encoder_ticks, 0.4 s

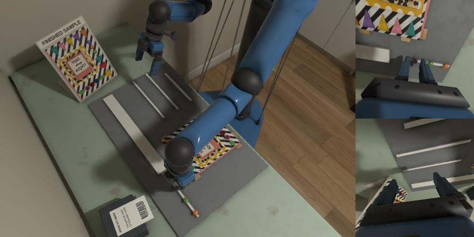R joints -20 -6 127 -7 -100 17, 435 -114 926, 37 0 -93, 0 100 0, 94. L joints 12 29 69 0 -99 -12, 597 331 859, 0 0 -100, -1 100 0, 27. Torso joints 703. Base. Camera 768 560 1692, -32 -43 -84, -81 59 0
1818,1978,3493,1965,909,2246,94,2190,2384,2837,2045,922,1912,27,703,0,0,2048

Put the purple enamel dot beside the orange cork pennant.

1818,1979,3492,1965,909,2246,94,2192,2410,2791,2045,942,1910,27,703,0,0,2048
